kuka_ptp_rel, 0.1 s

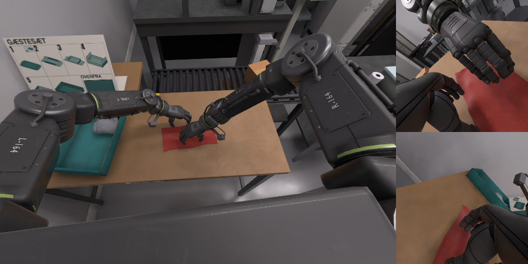R joints 89 16 -145 87 15 14 60, 437 -22 836, 0 5 -100, -5 100 5, 56, tips 12 5 104, 17 74 105, 3 74 105, -11 74 102, -22 74 92. L joints 75 19 -120 63 -31 31 96, 528 23 839, 0 -9 -100, -5 100 -9, 56, tips 13 -5 105, 17 -73 105, 3 -74 105, -11 -74 102, -22 -73 92. Torso joints 817. Base. Head -7 60. Camera 121 -8 1470, 49 -6 -87, -12 -99 0

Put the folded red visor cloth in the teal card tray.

R: PTP_REL {A1 -0.15, A2 -0.87, A3 -0.30, A4 -0.58, A5 0.15, A6 -0.23, A7 0.41}
R: GRIP(56.1)
L: PTP_REL {A1 -0.11, A2 -1.12, A3 -0.65, A4 -0.80, A5 -0.22, A6 -0.30, A7 0.75}
L: GRIP(55.9)
